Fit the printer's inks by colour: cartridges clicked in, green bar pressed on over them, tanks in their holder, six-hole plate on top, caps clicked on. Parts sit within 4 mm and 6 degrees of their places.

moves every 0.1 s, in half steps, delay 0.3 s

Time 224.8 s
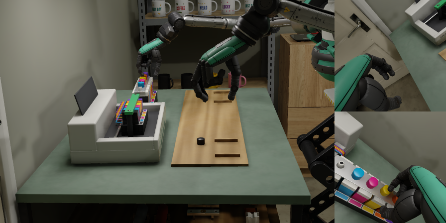C517 R477592692495600500400495506024t515520624i516574626m506544574r490541565l478539560e584556715 L525567508500600500600500491043t515482625i524424625m506424625r490460566l479461559e624544478

R540486404501508498500
R541500398501508498500i500495499
R539510397499506497500i500498500e483502483
R539514397499506497500e480502477
R540514400499506497500e475502473
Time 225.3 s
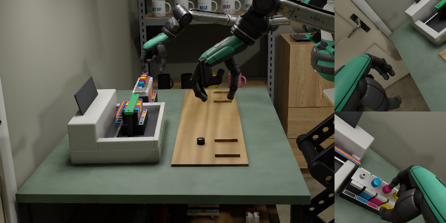C517 R484586675496600500401496510026t515518624i515576625m506544574r490541565l479539560e584553715 L524567508500600500600500491043t515482625i524424625m506424625r490460566l479461559e624544478

R541518398501508498500
R541520398501508498500
R538522399499506497500
R539524401499506497500
R539524401501506498500
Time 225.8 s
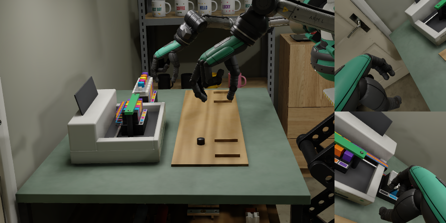C517 R494590648497600500401497517026t515518624i515575625m506544574r490541565l479539560e578554709 L524567508500600500600500491043t515482625i524424625m506424625r490460566l479461559e624544478

R540526400501506498500e467512438
R540528400499508497500e469512435
R539530401498508499500e471514429
R538532403500506500500e475518425
R538534403501506498500e480518420
